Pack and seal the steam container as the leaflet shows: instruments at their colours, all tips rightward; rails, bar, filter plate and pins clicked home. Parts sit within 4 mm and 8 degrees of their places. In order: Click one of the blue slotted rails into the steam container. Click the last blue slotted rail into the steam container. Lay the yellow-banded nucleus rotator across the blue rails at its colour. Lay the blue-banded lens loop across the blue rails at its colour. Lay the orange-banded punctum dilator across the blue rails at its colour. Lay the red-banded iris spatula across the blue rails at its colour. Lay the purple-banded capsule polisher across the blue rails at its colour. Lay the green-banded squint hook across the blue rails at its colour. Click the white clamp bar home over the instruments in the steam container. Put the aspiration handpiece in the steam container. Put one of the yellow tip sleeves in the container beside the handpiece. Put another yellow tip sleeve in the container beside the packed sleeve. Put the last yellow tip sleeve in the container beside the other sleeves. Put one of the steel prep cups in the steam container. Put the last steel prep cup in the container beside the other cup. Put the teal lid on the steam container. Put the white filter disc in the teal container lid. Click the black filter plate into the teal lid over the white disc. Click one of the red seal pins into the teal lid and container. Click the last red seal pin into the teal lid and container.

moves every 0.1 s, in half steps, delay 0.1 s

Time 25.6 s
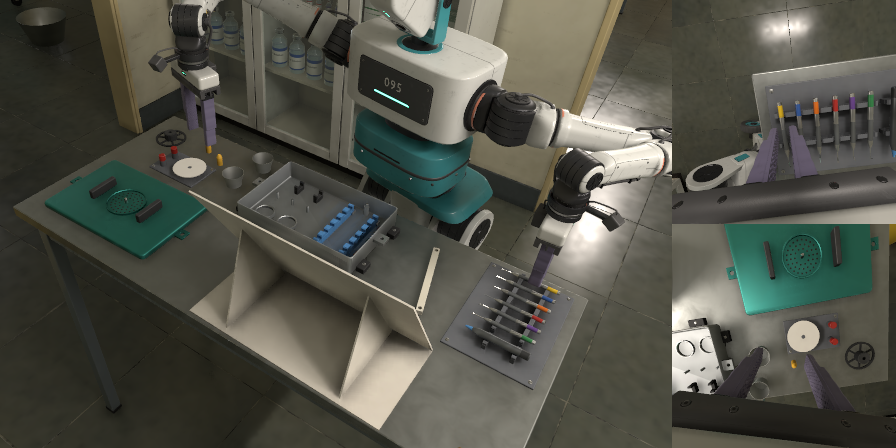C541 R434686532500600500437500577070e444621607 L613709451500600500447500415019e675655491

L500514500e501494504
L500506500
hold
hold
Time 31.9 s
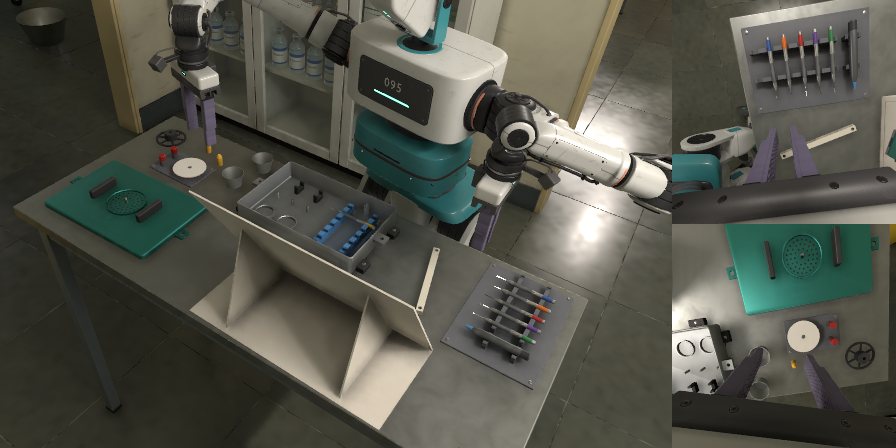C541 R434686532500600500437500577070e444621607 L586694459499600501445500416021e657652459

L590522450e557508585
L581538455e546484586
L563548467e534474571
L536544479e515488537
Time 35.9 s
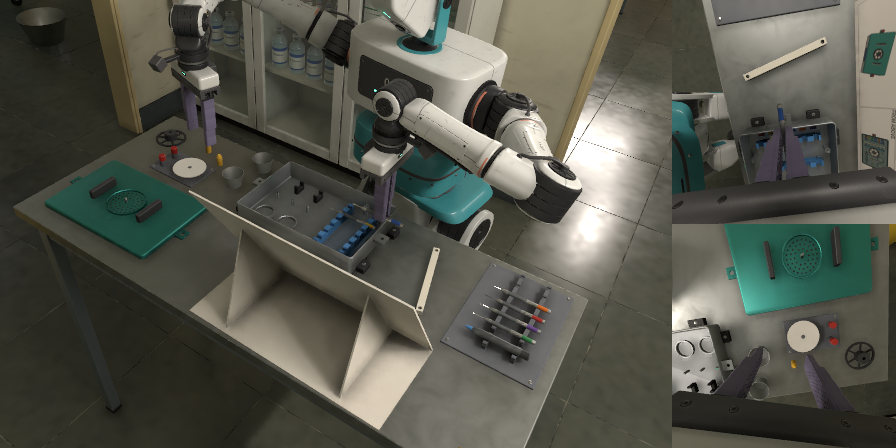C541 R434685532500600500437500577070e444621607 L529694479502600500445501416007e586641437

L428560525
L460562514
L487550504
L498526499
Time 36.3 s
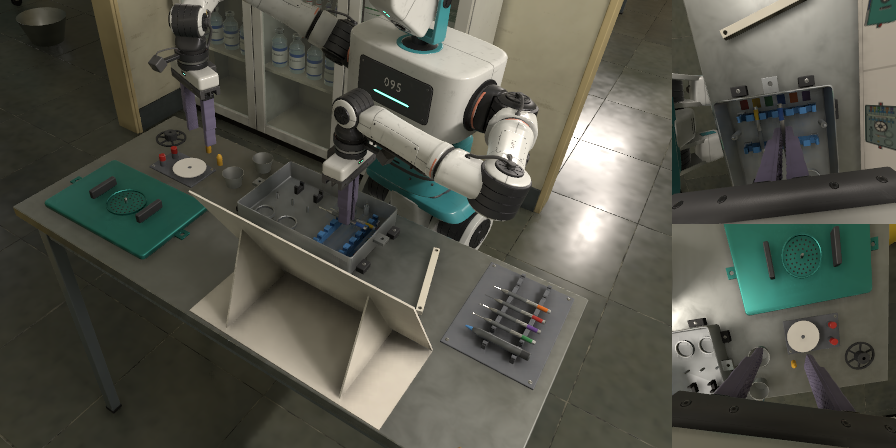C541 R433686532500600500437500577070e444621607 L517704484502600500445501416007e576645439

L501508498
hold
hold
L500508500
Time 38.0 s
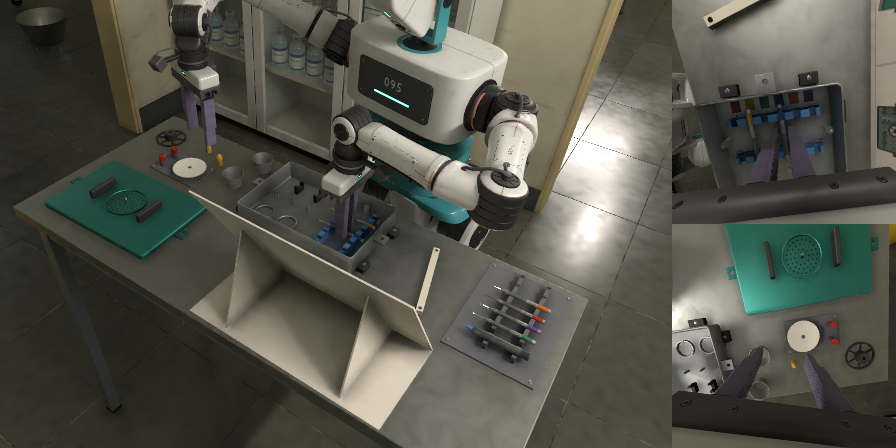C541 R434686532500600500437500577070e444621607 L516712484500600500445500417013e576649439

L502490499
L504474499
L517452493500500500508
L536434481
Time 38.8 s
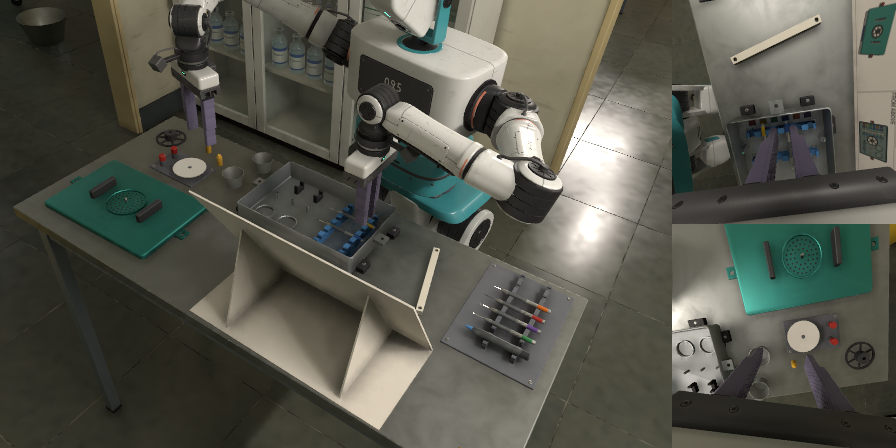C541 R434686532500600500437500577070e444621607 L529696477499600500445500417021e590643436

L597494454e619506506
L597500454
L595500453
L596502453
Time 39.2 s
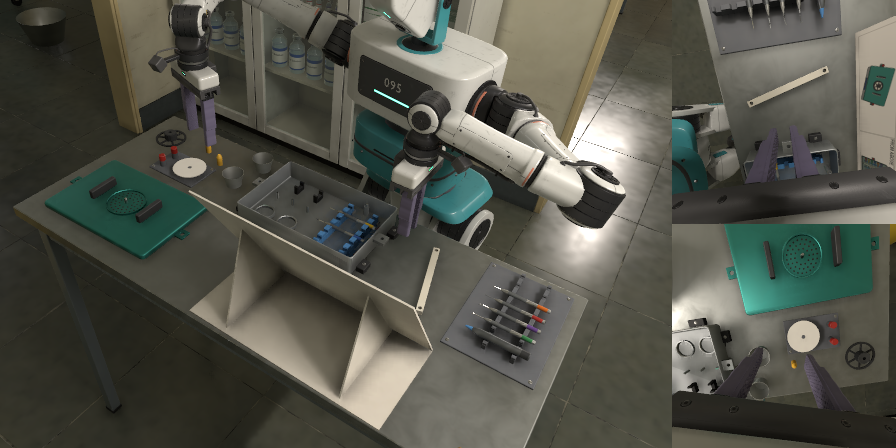C541 R434686532500600500437500577070e444621607 L552694466499600500445499417021e623646439

L596502453
L597500454
L595500455
L595502453
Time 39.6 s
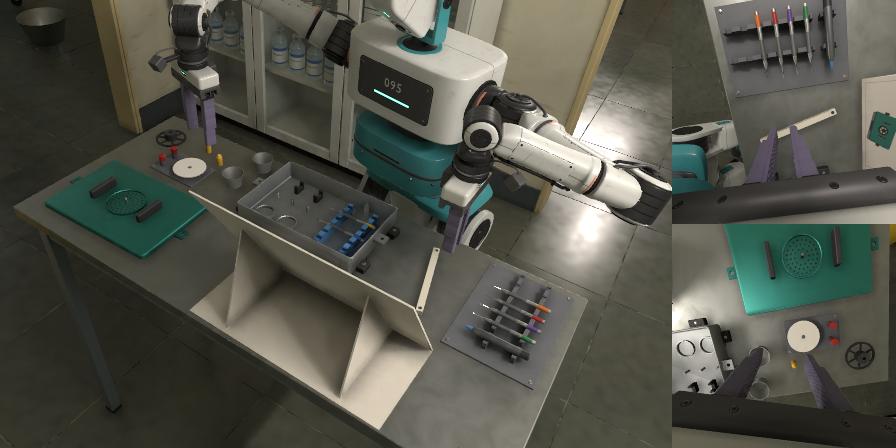C541 R434686532500600500437500577070e444621607 L571694456499600500445500417021e642650447

L595504453
L595510453
L591524454499498498500
Re499500498 L584540458e547516567
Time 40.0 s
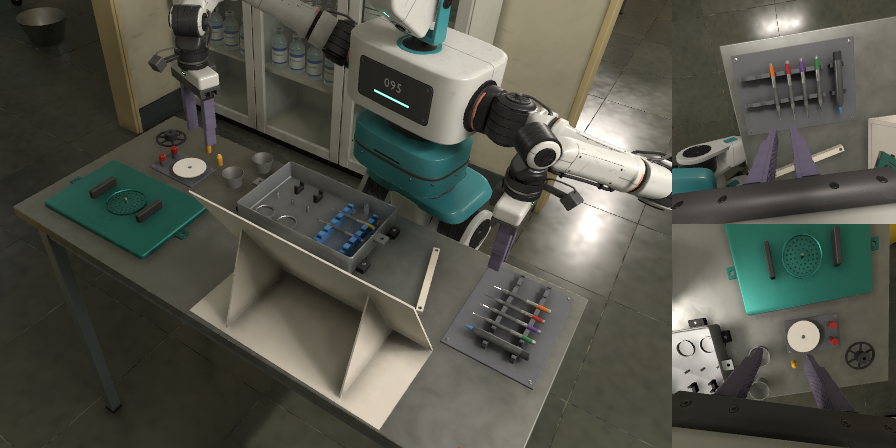C541 R434686532500600500437500577070e444621607 L591695446499600500445500417021e660653463

L562546469
L533544484
L513532494
hold
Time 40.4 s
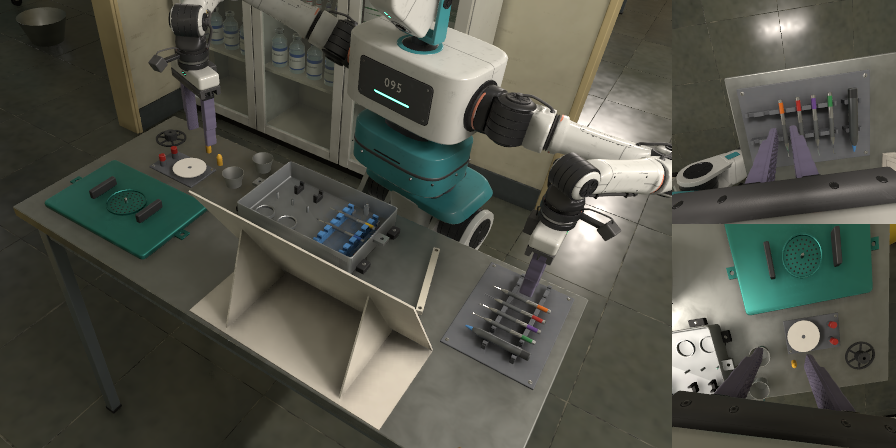C541 R434686532500600500437500577070e444621607 L605704439500600500446500416021e668655475

hold
L500500500
hold
L498508501
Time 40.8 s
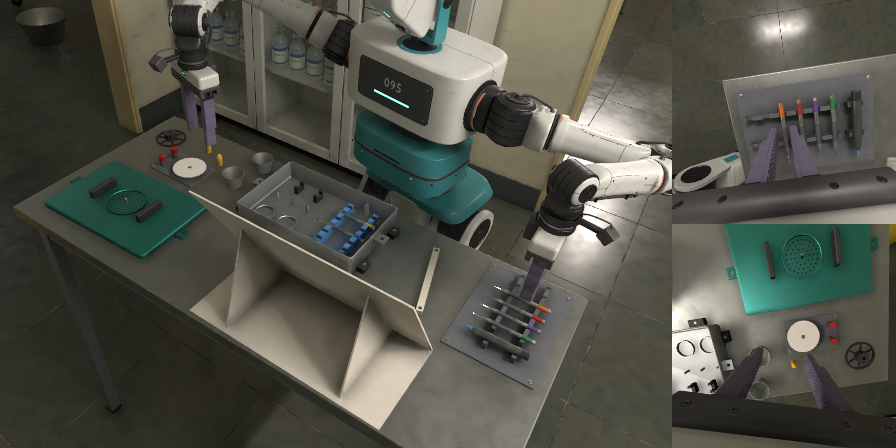C541 R434686532500600500437500577070e444621607 L605706439500600500446500416021e669655476

L498518501
L500524500
L499524498
L498520499500500500480
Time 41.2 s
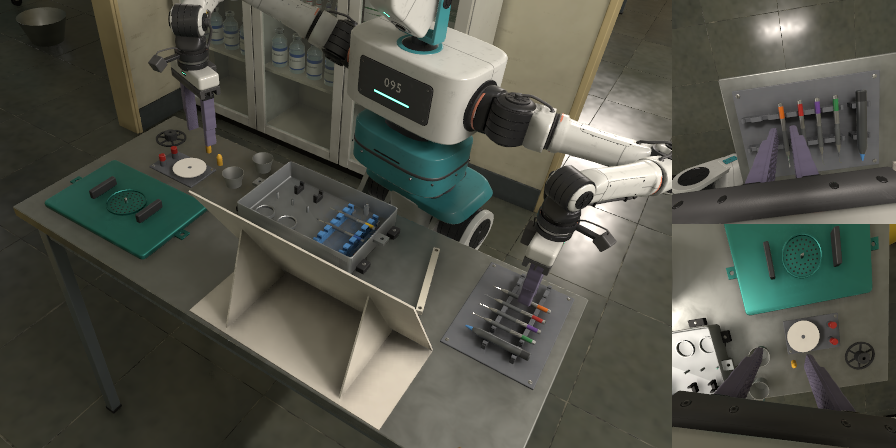C541 R434686532500600500437500577070e444621607 L605710439500600500446500416021e669655476

L500510500
L500504500
hold
hold
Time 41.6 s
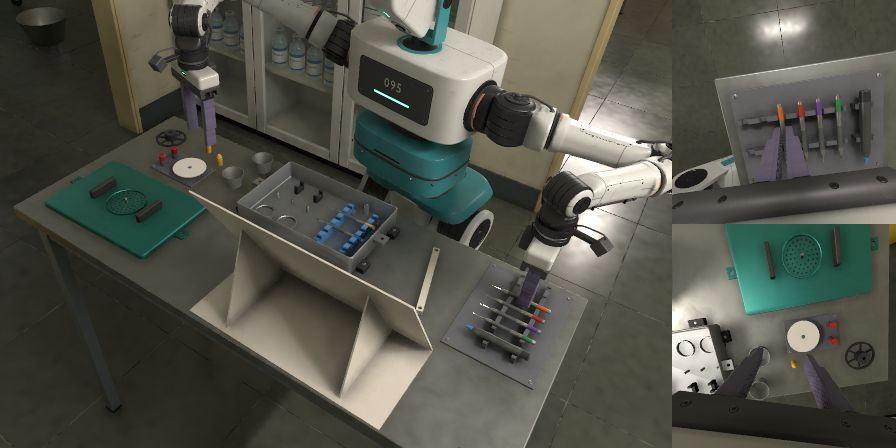C541 R434686532500600500437500577070e444621607 L605712439500600500445500416007e669655477

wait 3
L498482501
L492460502
L474436510
L454424520
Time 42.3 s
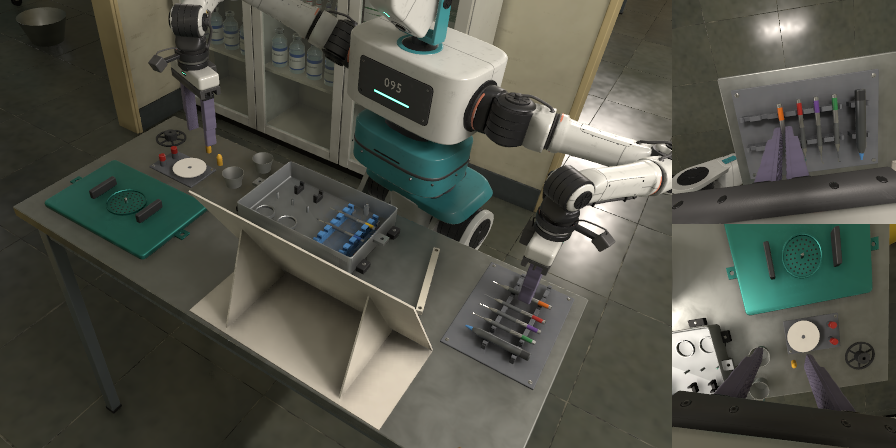C541 R434686532500600500437500577070e444621607 L604708439500600500446500416007e669655475

L429436529
L413456536
L403476539
L400490542
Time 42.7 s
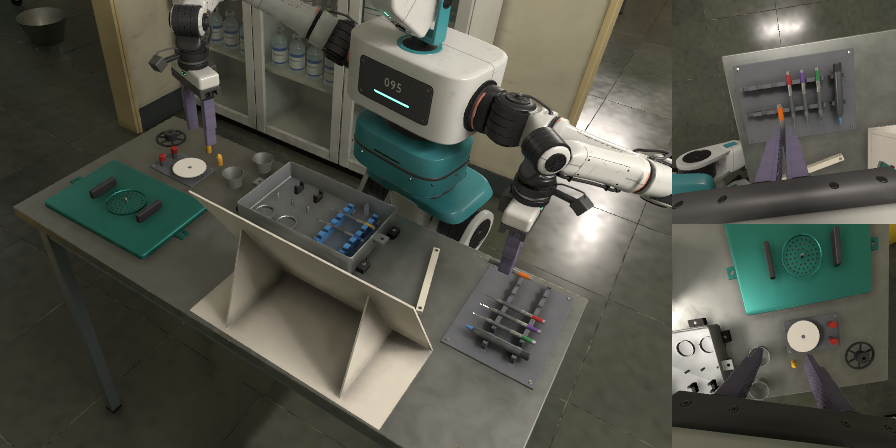C541 R434686532500600500437500577070e444621607 L590694445501600500446500416007e658653461

L398498543e415480431
L398500543e408480436
L397498541e397478443
L398500543
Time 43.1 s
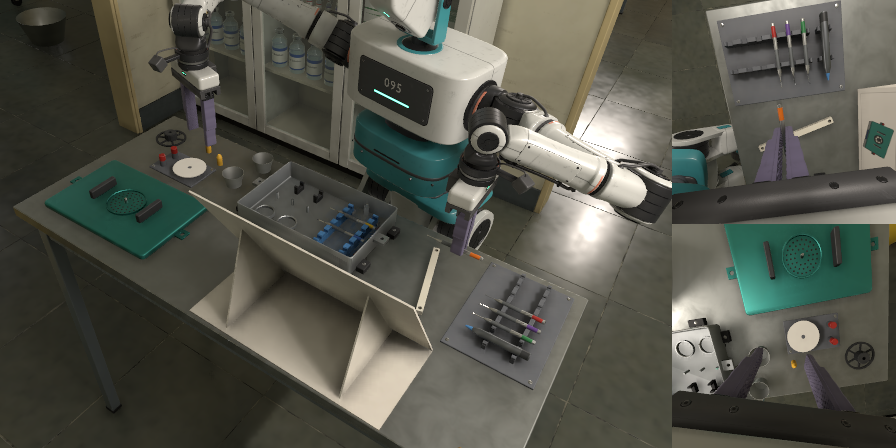C541 R434686532500600500437500577070e444621607 L568693455501600500446500416007e638649445

L399500540
L399502540
L398502543
L398502543e388482494
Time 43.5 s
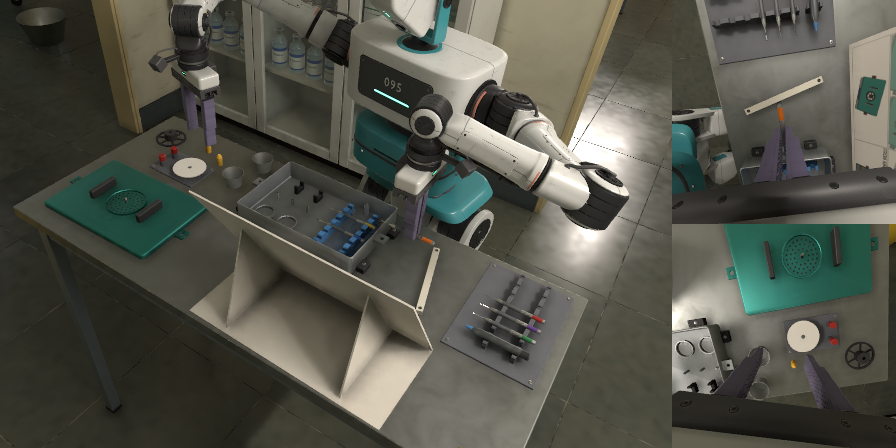C541 R434686532500600500437500577070e444621607 L546693464501600500446501416007e612645436

L399510540e394488502
L403520537e400498509
L412540534e410508514
L427558528
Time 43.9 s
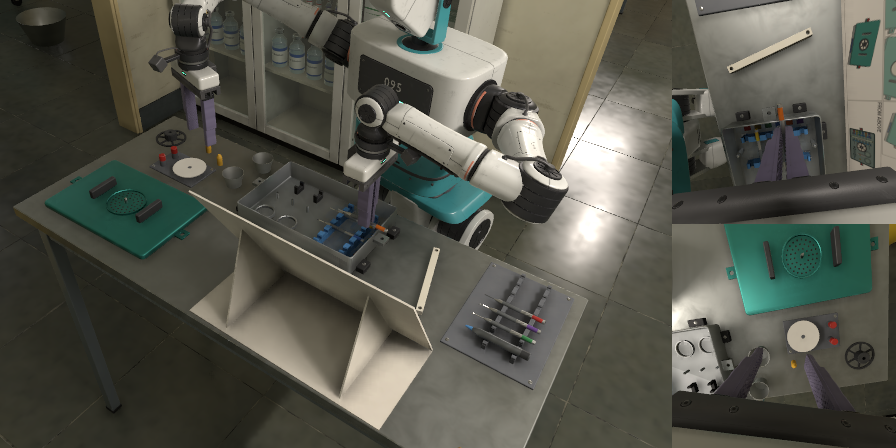C541 R434686532500600500437500577070e444621607 L524695474501600500446501416007e587642437

L455558516
L481546506
L496524499
L499508498
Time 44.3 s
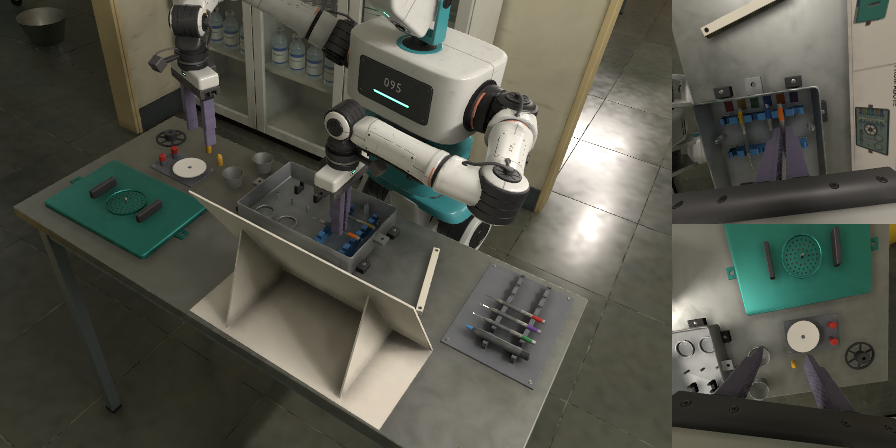C541 R434686532500600500437500577070e444621607 L513707479501600500446501416007e576647439

hold
hold
hold
L502508499
L500516500
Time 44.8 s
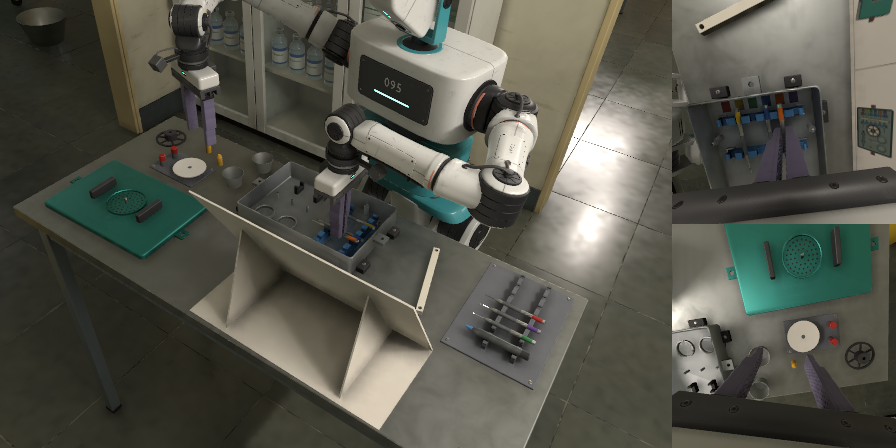C541 R434686532500600500437500577070e444621607 L513708479500600500446500416007e576647439

L499520498
L500518500
hold
L500502500
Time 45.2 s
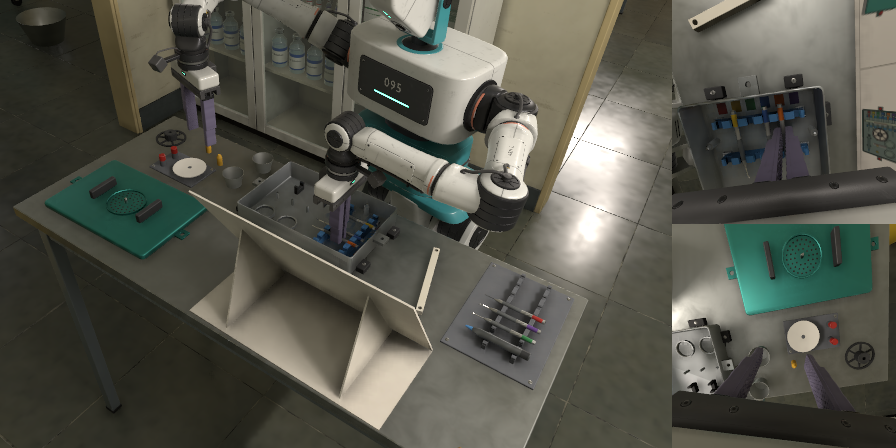C541 R434686532500600500437500577070e444621607 L513712479500600500446500416007e576650439

hold
hold
L500500500500500500510
L500500500500500500506
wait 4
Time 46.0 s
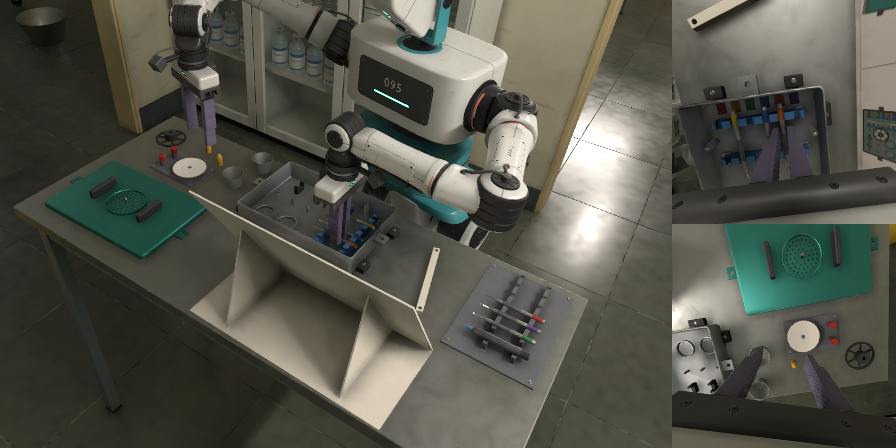C541 R434686532500600500437500577070e444621607 L513712478500600500446500416013e576650439

L502490499
L503474497
L514454492500500500508
L535434483
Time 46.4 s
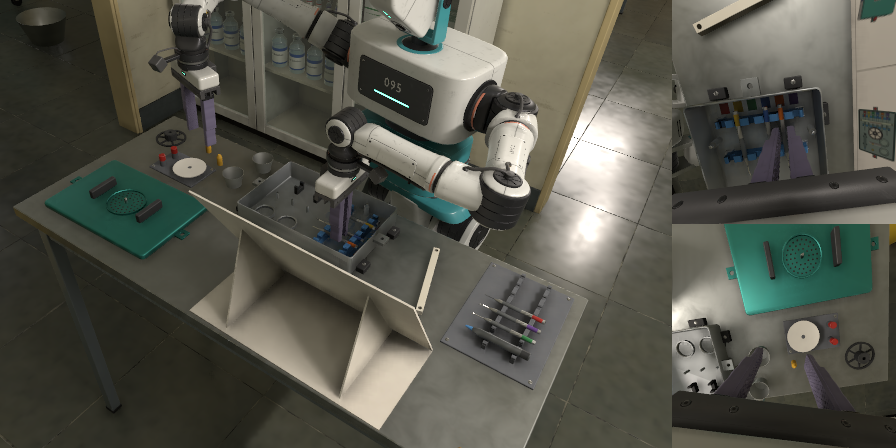C541 R434686532500600500437500577070e444621607 L514708478500600500446500416013e577648438

L559434472
L578450460
L589472455
L593486454
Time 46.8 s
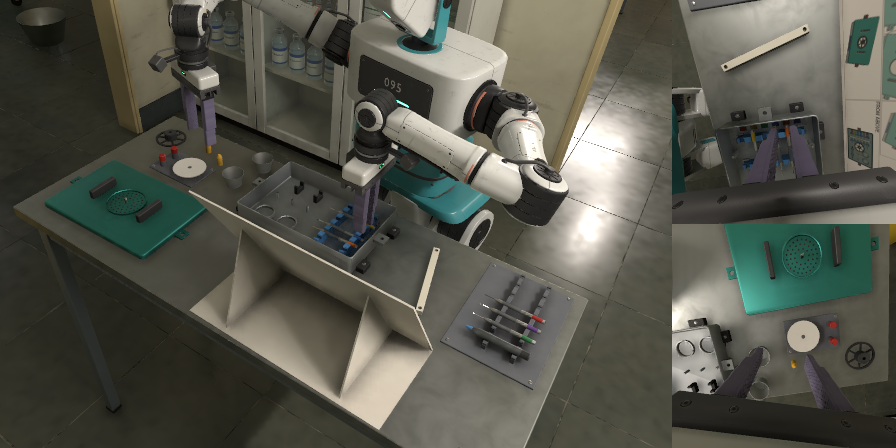C541 R434686532500600500437500577070e444621607 L528695471499600500446500416021e590643436

L595494453
L596500453e617508513
L596502451
L594500451
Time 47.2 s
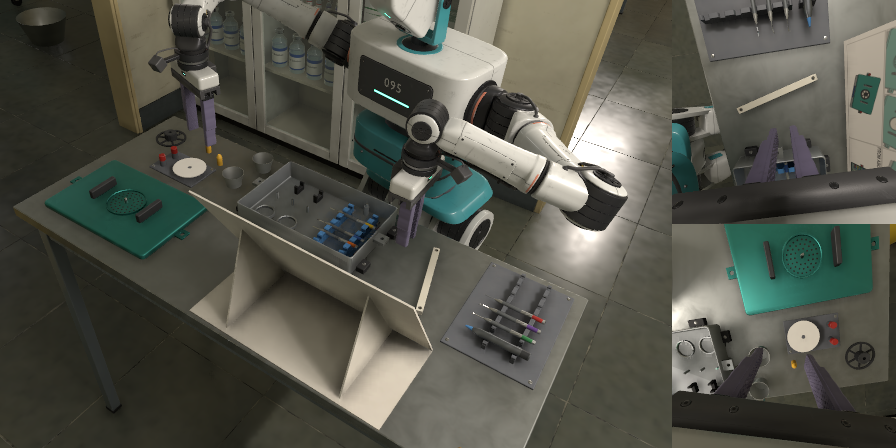C541 R434686532500600500437500577070e444622607 L548694460499600500446500416021e615645437

L595500453
L595502453
L594500451
L594500451
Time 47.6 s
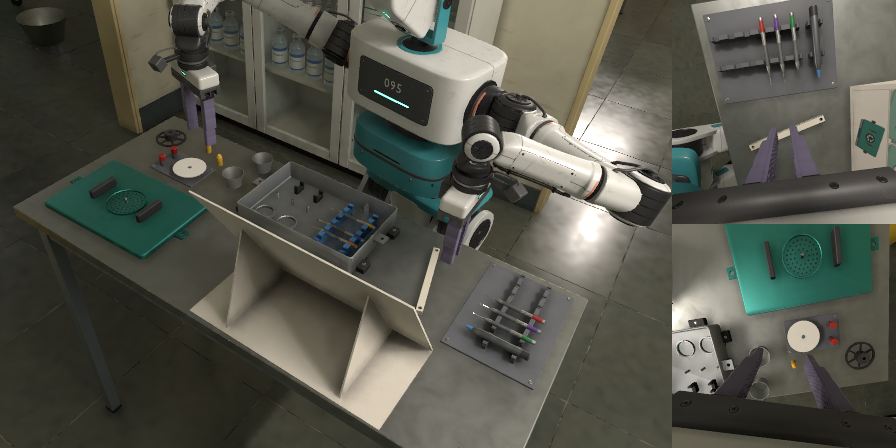C541 R434686532500600500437500577070e444622607 L569694449499600500445500416021e638649445

L595504453
L595510453
L589522455
L581538457
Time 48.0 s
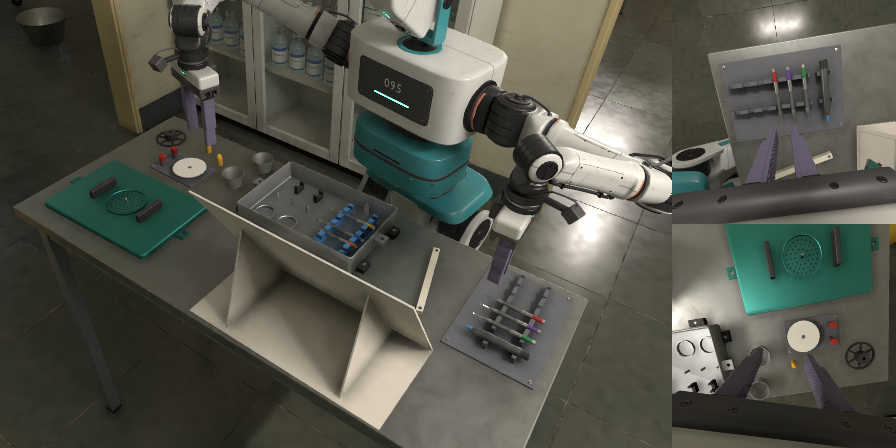C541 R434686532500600500437500577070e444622607 L590696438499600500445500416021e656653458

L562546469
L535544483
L512530492
L501514498
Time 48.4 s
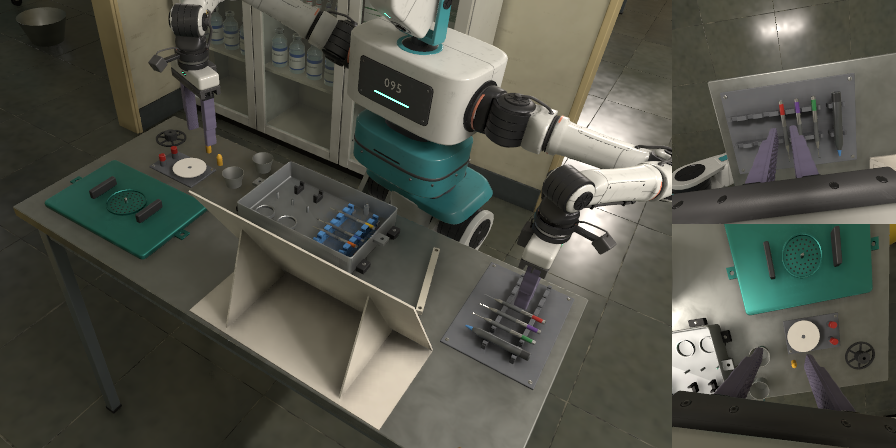C541 R434686532500600500437500577070e444622607 L601705432500600500446500416021e664654469

hold
hold
hold
L500510500
L498522501
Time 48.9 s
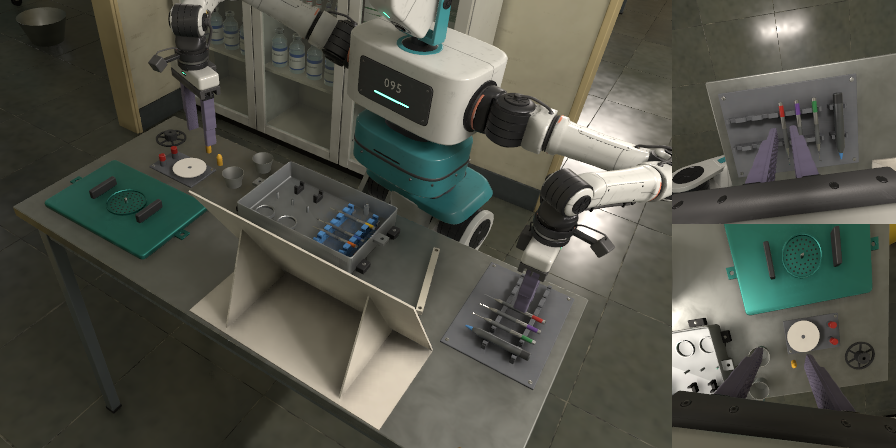C541 R434686532500600500437500577070e444622607 L601706432500600500446500416021e665653469

Re500498500 L500526500e503506503
L500524500500500500480
L500514500
L500506500
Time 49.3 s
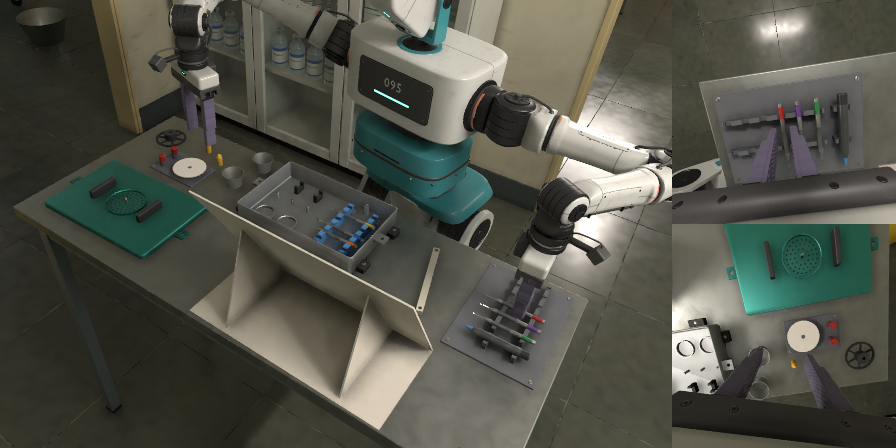C541 R434686532500600500437500577070e444621607 L601711432500600500445500416021e665654470

hold
L500502500
hold
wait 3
L498482501
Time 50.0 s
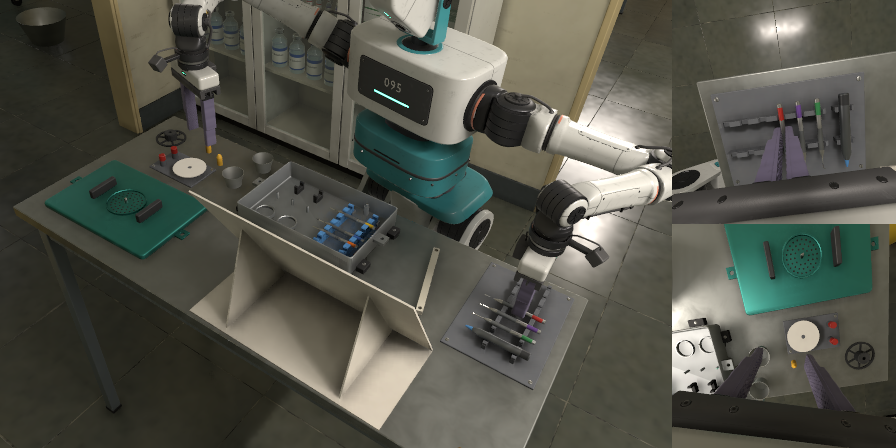C541 R434686532500600500437500577070e444621607 L601712432500600500445500416007e665654470

L493462504
L478438517
L462424534
L444434550
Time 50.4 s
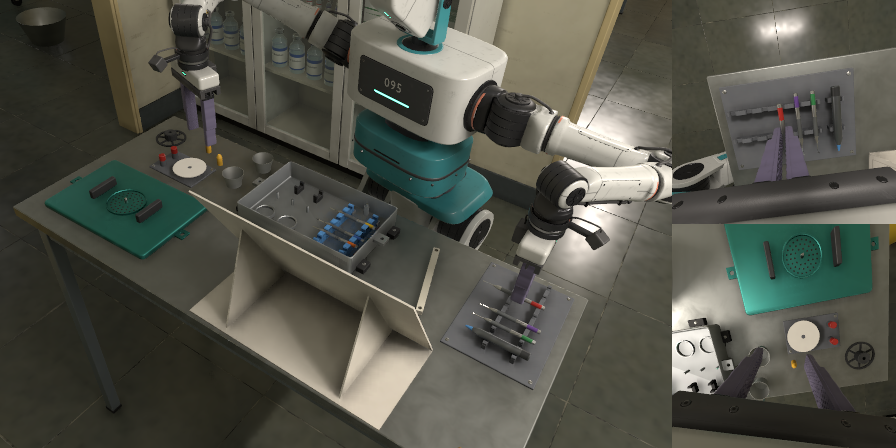C541 R434686532500600500437500577070e444621607 L597702435500600500446500416007e664654468

L429456563
L420476569
L419490572
L417498573
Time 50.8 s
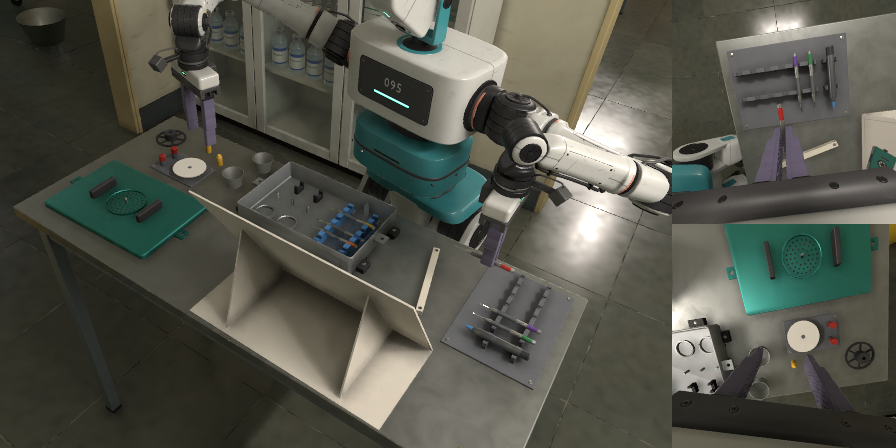C541 R434686532500600500437500577070e444621607 L582693449501600499445500416007e654652456

L415500573e420476442
L416500575e406472444
L418500574e395474450
L416502575
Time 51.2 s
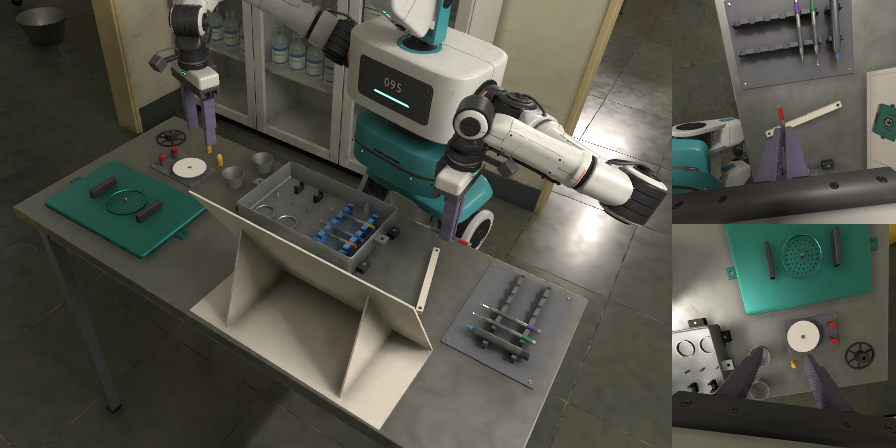C541 R434686532500600500437500577070e444621607 L564693465501600499445500416007e635647443

L415502573
L415502573
L415504573
L417510573e378478503
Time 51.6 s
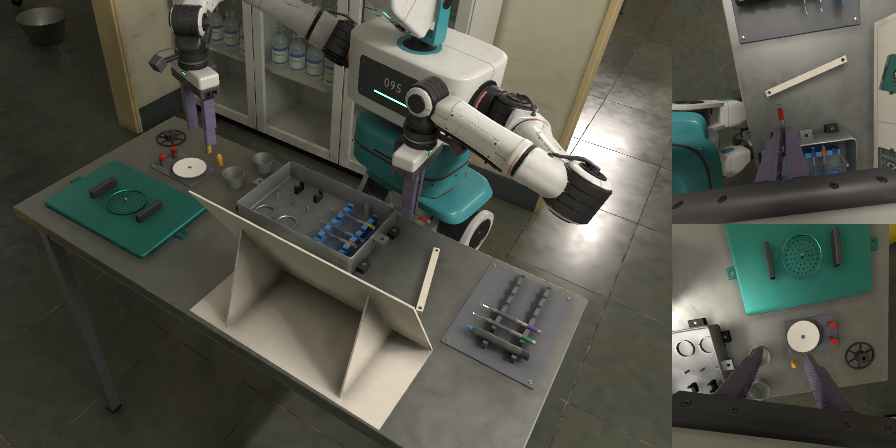C541 R434686532500600500437500577070e444621607 L547693481501600499445500416007e607642436

L419520570e383482514
L425540564
L439558554
L462558532
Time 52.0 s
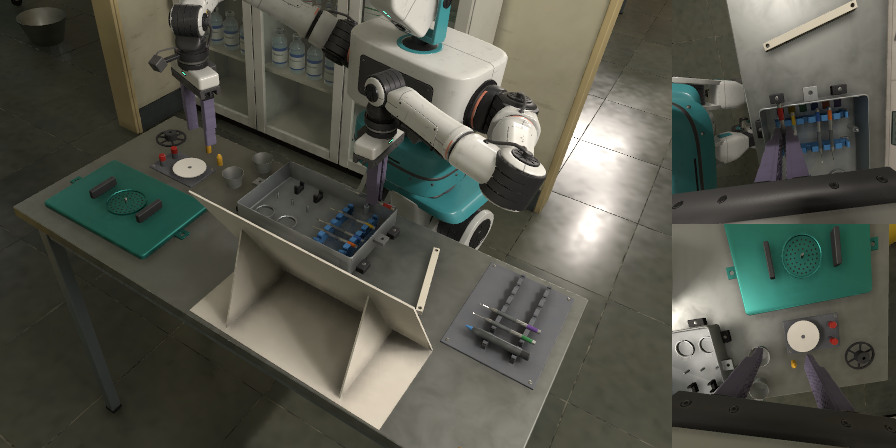C541 R434686532500600500437500577070e444621607 L530699496502600500445500416007e580638439

L483548513
L493526504
hold
L500502500
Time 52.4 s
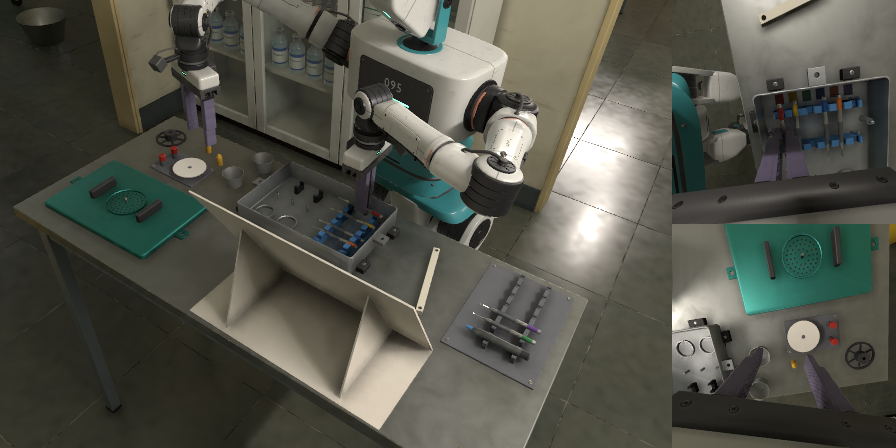C541 R434686532500600500437500577070e444621607 L527707499500600500445500416007e573643440

hold
L500502500
L500508500
L500516500
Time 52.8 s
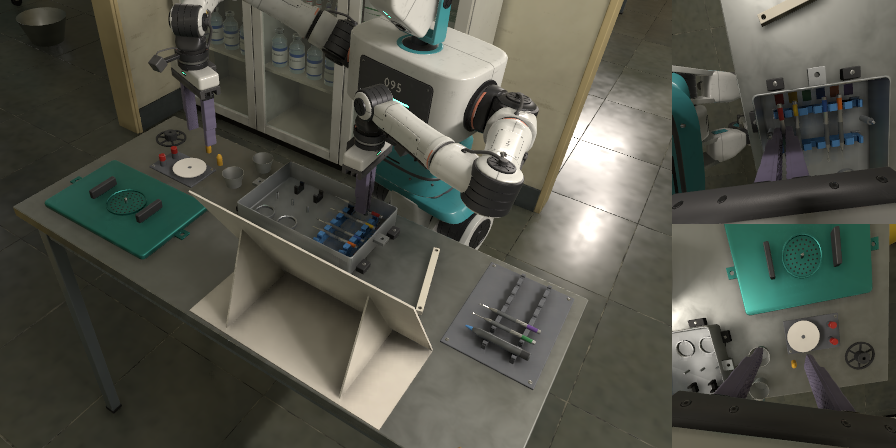C541 R434686532500600500437500577070e444621607 L527708499500600500445500416007e573643440

L500518500
L500518500
hold
L500502500
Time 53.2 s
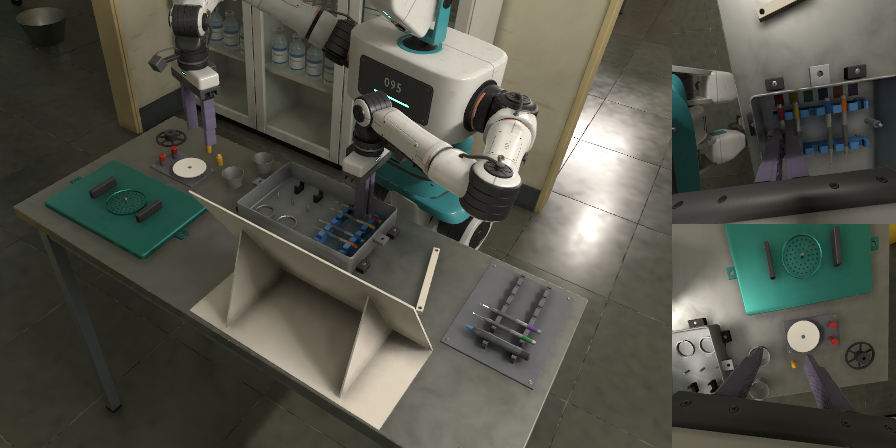C541 R434686532500600500437500577070e444621607 L527712499501600500445500416007e573646440

L500500500
hold
L500500500500500500510
L500500500500500500506
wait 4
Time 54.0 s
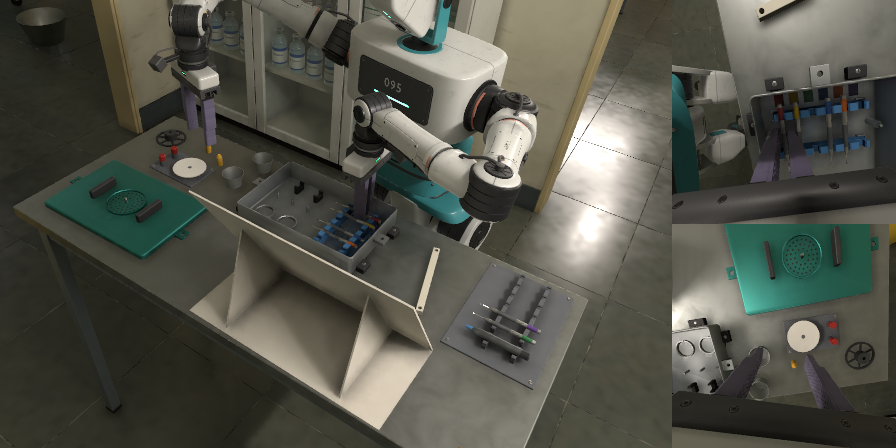C541 R434686532500600500437500577070e444621607 L527712499500600500446500416013e573646440

L500498500
L502482499
L505460494501500502508
L519438480
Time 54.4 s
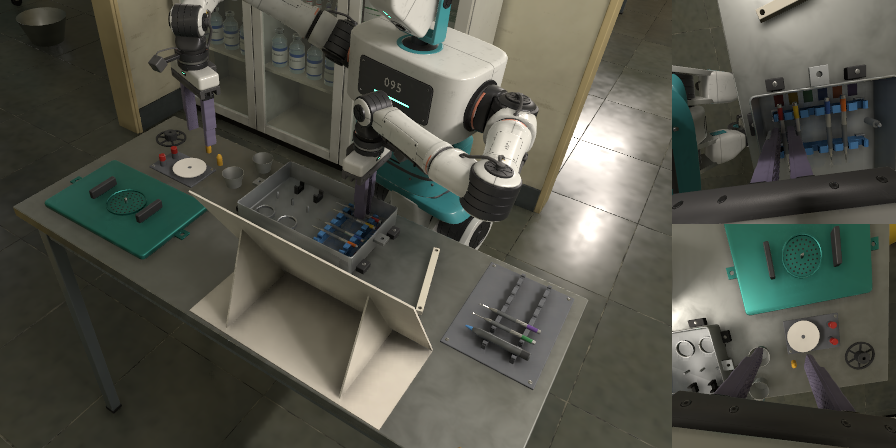C541 R434686532500600500437500577070e444621607 L527710499500600500445500416013e573645440

L537426464
L555436446499500498500
L567456432
L574476426e620506489
